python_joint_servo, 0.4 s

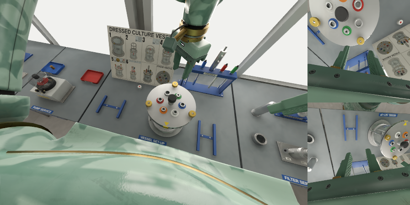R joints 140 77 -109 138 153 -105 80, 294 -254 1163, 1 24 -97, -25 94 23, 34. L joints 123 9 -109 97 -88 88 -172, 414 -8 1111, -1 -1 -100, 71 70 -2, 45. Torso joints 367. Base. Head 15 62. Camera 119 16 1385, 46 12 -88, 25 -97 0
right.servo_j([2.438, 1.338, -1.903, 2.402, 2.678, -1.825, 1.393])
right.gripper.move(0.034)
left.servo_j([2.153, 0.164, -1.901, 1.686, -1.543, 1.537, -3.011])
left.gripper.move(0.045)
torso.move(0.367)
base.move(0.000, 0.000, 0.000)
head.move(0.255, 1.075)

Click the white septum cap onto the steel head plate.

right.servo_j([2.438, 1.337, -1.903, 2.402, 2.678, -1.825, 1.393])
left.servo_j([2.089, 0.303, -2.008, 1.640, -1.596, 1.498, -2.901])
head.move(0.254, 1.074)
